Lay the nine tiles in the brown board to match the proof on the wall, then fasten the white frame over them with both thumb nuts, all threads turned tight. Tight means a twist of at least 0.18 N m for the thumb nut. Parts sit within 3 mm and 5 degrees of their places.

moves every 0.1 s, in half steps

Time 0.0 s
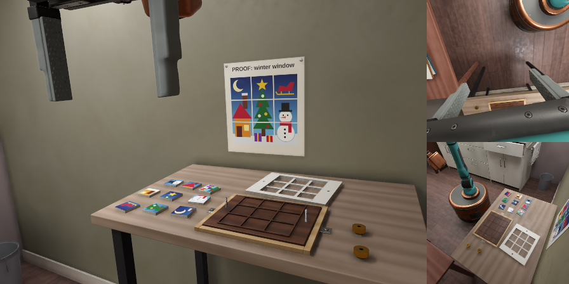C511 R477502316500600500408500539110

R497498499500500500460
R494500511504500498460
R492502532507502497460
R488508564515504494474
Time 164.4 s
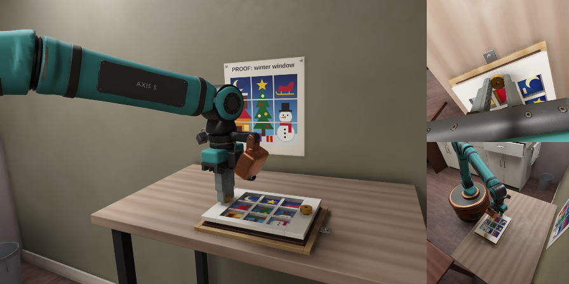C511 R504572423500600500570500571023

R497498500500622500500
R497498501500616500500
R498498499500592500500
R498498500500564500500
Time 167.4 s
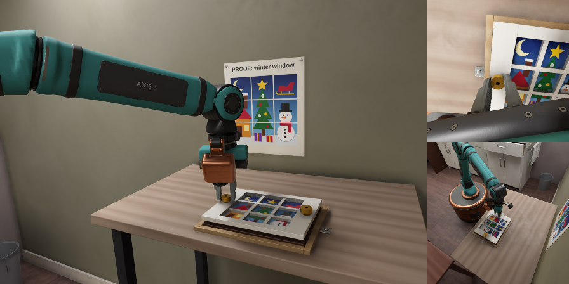C511 R504572423500600500598500481023

hold
hold
hold
R498496498500504500513
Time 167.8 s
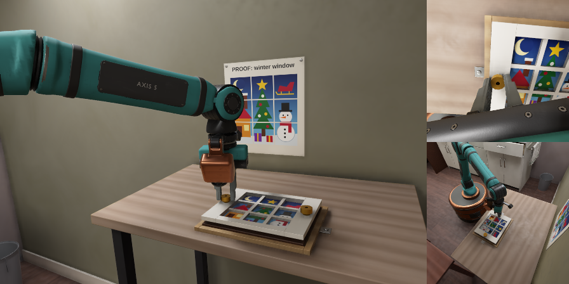C511 R504572423500600500598500479024

hold
hold
hold
R498498500500494500500
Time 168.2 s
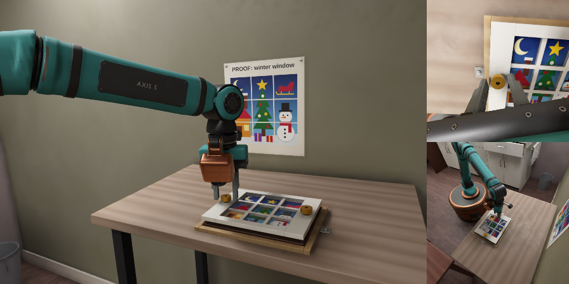C511 R504572423500600500598500478036

R498496500500456500500
R496494501502412500500
R496492499502384500500
R496492498500378498500
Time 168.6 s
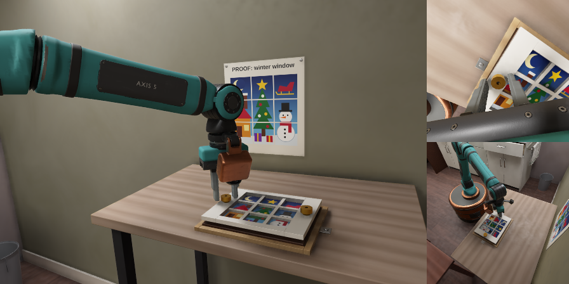C511 R504571423500600500594500534036

R499492498500376498500
R498492499500376500500
R498490499500376500500
R497492500500376500500
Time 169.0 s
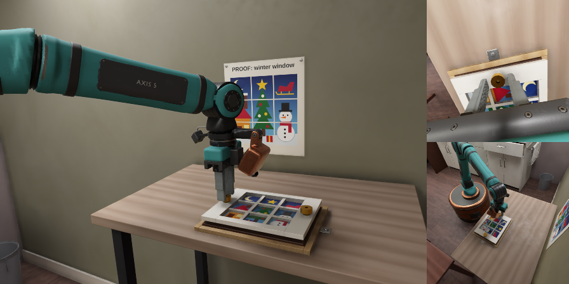C511 R504570423500600500539500592036

R497492499502376499500
R497492499502378499500
R498492498500378498500
R498492500500376498500
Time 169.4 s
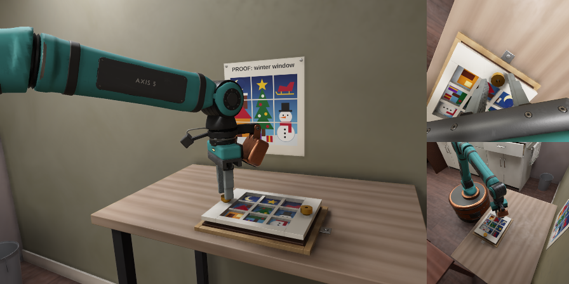C511 R504569423500600500460500592036

R498492499500376500500
R498492499500376500500
R499492499500378500500
R497492500500376500500
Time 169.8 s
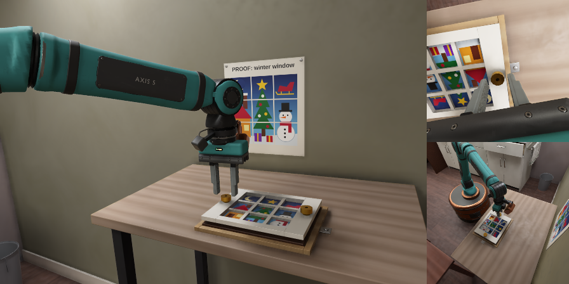C511 R504568423500600500406500533036

R497492499500376500500
R498492499500376500500
R498492498500378500500
R498492500500378500500
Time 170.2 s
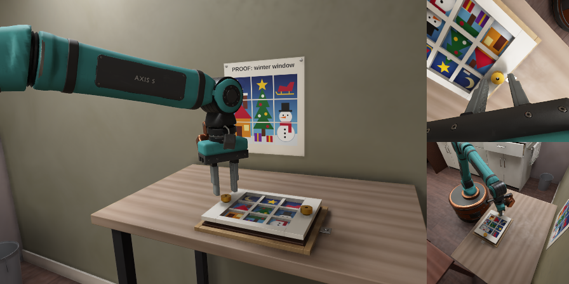C511 R504567423500600500411500454036

R498492499500376500500
R498492499500384500500
R499494499500422500500
R497496499500464500500
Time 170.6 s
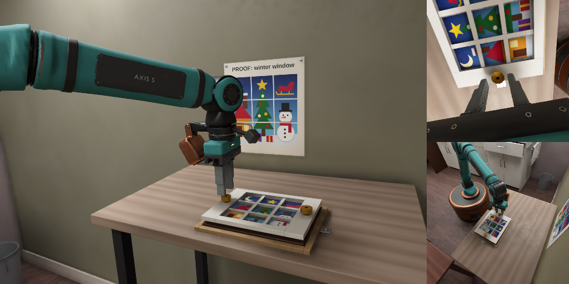C511 R504567423500600500457500410036

hold
hold
hold
R511488491500496500500
R528484480500488500500
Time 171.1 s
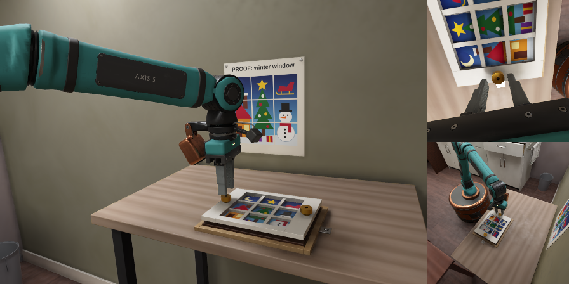C511 R505566422500600500460500408036

R556484464500476500500
R578492452500466500500
R593496445500462500500
R594496443500460500500
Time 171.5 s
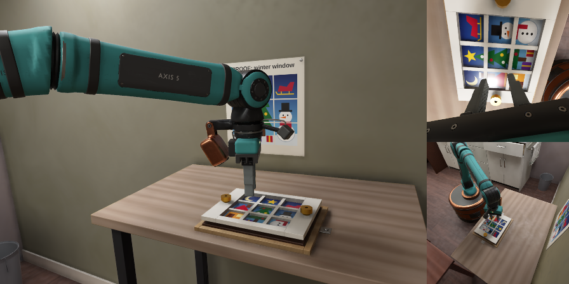C511 R520565413499600500481500402036

R593496442500460498500
R592496443500460498500
R584498448500464498500
R573504454500468500500
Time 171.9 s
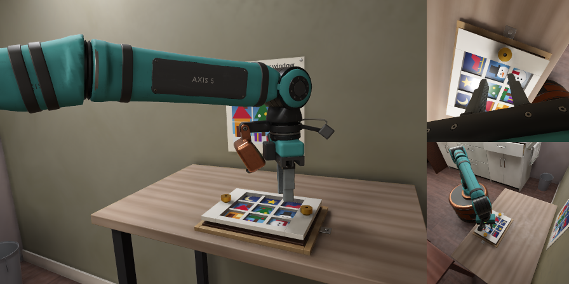C511 R538565403500600501507501400036

R557510464498476500500
R543516472498482500500
R524522485498490498500
R507522493
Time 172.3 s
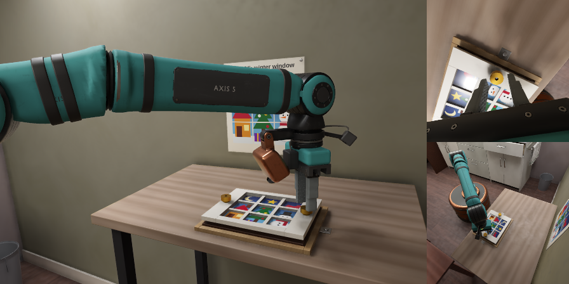C511 R546569399500600500517500402036

R498518500
R496512499500500500500
hold
hold
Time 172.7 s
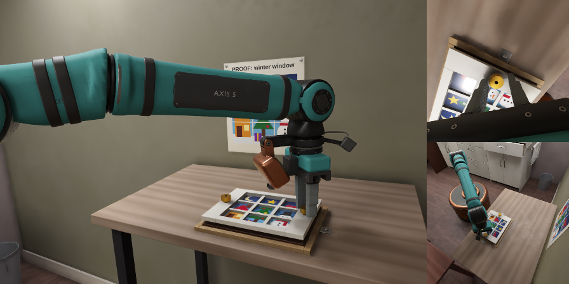C511 R545571399500600500517500402036

hold
R498496500500500500476
hold
hold
hold
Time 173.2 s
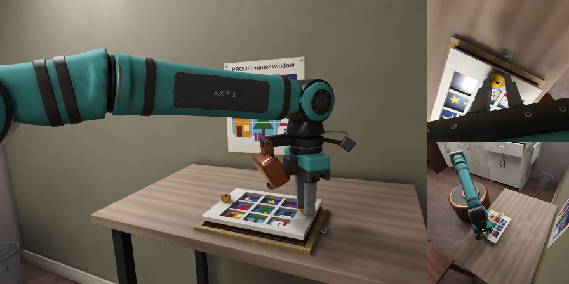C511 R545571399500600500518500402024

hold
hold
R499498496500546500500
R499498496500592500500
R498498496500622500500
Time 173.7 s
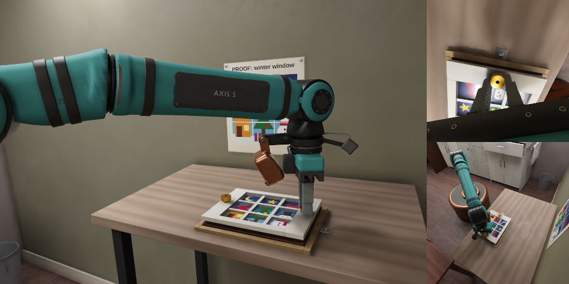C511 R545571399500600500481500402024

R498498496500626500500
R498498494500628500500
R499498494500628500500
R498498494500628500500
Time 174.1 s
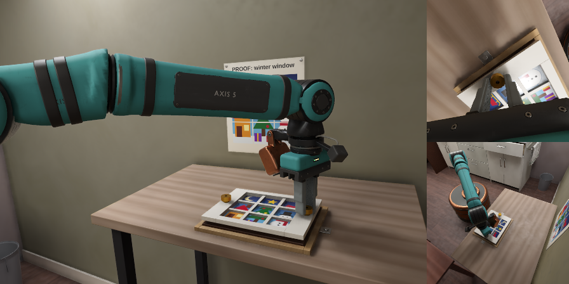C511 R546571400500600500415500448024

R498498493498628499500
R497498492498628499500
R496498491498628500500
R494498492498628500500
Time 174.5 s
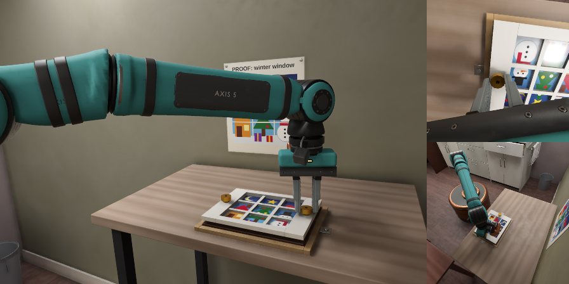C511 R546571400500600501404500528024

R494498491498630500500
R494498491498630501500
R493498490498624501500
R491498492499596501500
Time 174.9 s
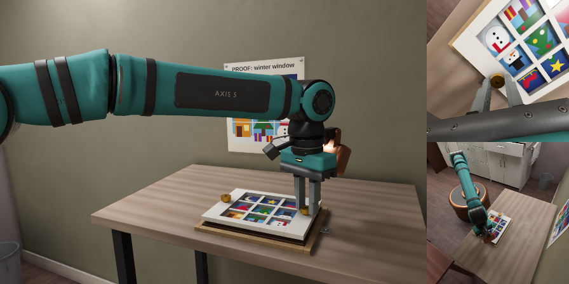C511 R546571399501600501454500589024

R493498493499568502500
R492498492499550502500
R492498493499544502500
R494498492500544502500
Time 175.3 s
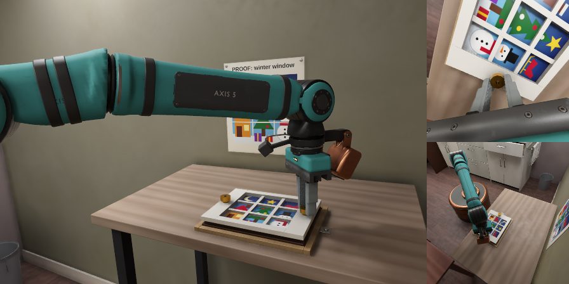C511 R546571399501600501485500599024

R493498493500544502500
R493498493500544502500
R492498494498542502500
R492498494498542502500
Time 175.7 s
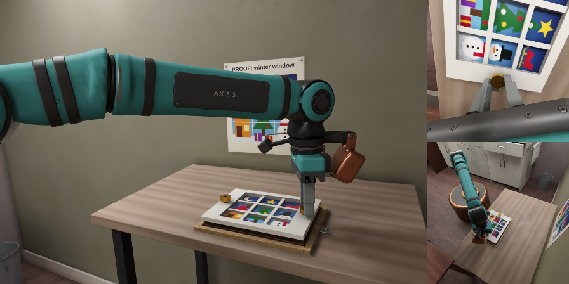C511 R546571399501600500512499599024

R493498495498544502500
R493498495498544502500
R493498495498544502500
R492498494499544502500
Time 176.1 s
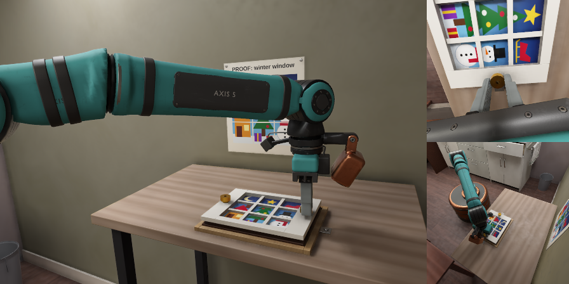C511 R546571399501600500538499592024

R497496499500492500500
hold
hold
hold
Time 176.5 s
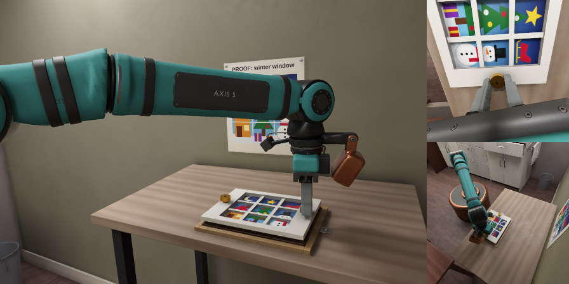C511 R546571399501600500533499595024

hold
R497496499500514500500
R497496499500528500500
R497496499500526500500
R497496499500514500500
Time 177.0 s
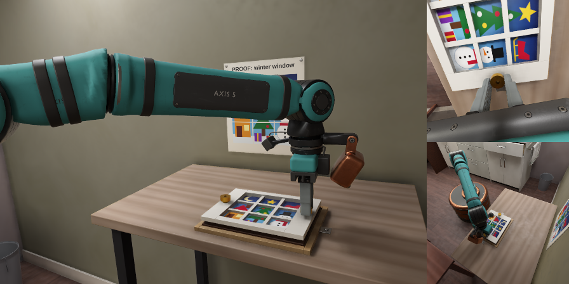C511 R546571399501600500543499590024

hold
hold
R497496499500502500515
hold
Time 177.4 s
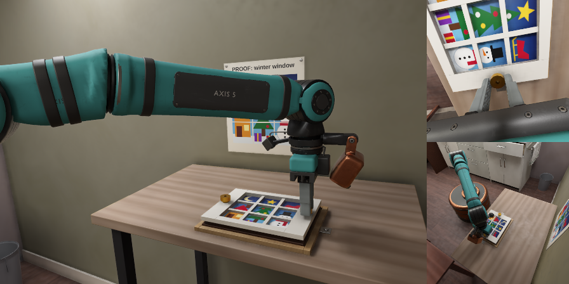C511 R546571399501600500544499590037

hold
hold
R497494499
R497478499
R496456500499500498500
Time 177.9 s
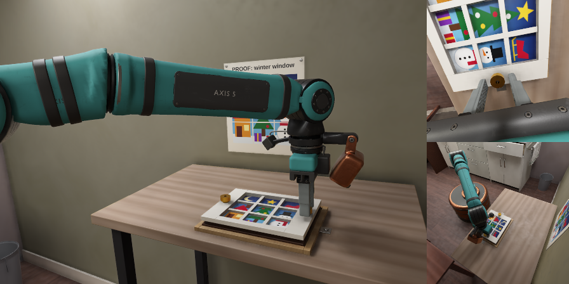C511 R546570399501600500545500590039

R485430501498492492500
R470418502495484485500
R455426504491478478500
R450448505489474474500
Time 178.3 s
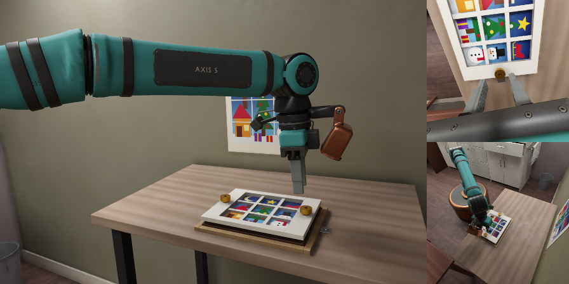C511 R542557400509600497537499593039

R448466504490472474500
R447470506493470473500
R447470505494470471500
R446470507495472470500
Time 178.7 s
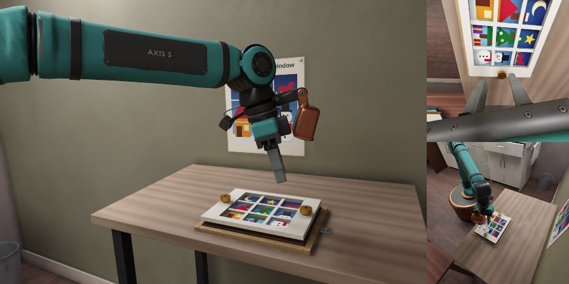C511 R532552401528596495518500598039

R446472506497472470500
R446472505498472472500
R444472507499470472500
R444472508501470472500
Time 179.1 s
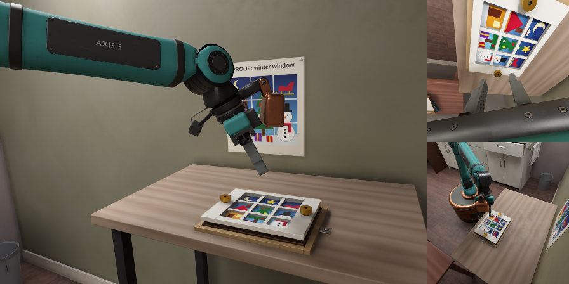C511 R522547402546589500499500600039

R444472508502470470500
R444472507504472470500
R447472506505474474500
R453476505505478479500
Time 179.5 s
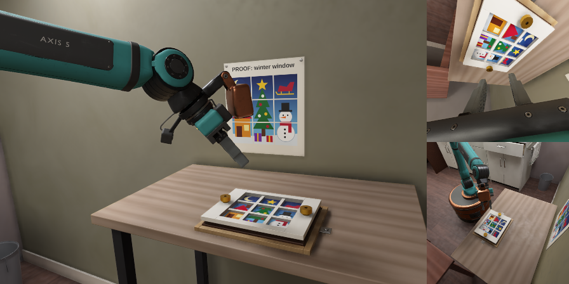C511 R512542404561578512480500598039

R462480505506482483500
R468486503506484485500
R477488502503488490500
R485492502502494494500
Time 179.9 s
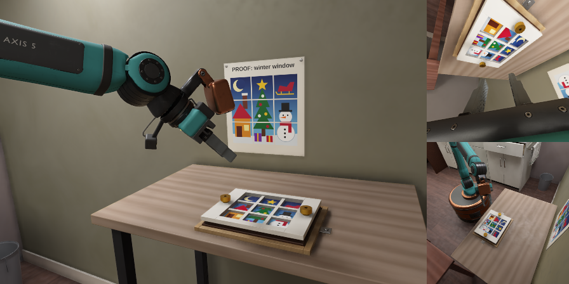C511 R506540404567571521470500595039

hold
hold
hold
hold
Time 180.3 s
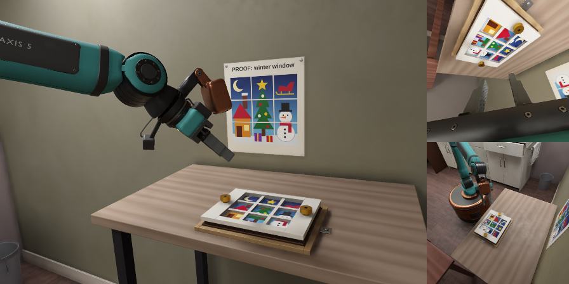C511 R505539405567571522469500595039

hold
hold
hold
hold
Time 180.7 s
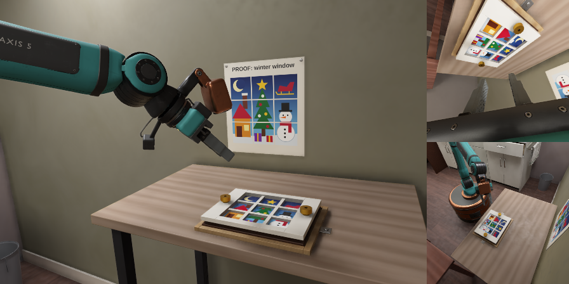C511 R505539405567571522469500595039

hold
hold
hold
hold
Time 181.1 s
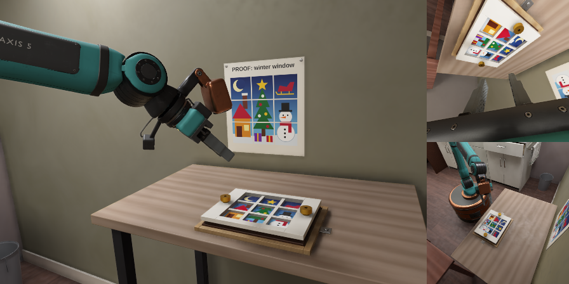C511 R505539405567571522469500595039

done
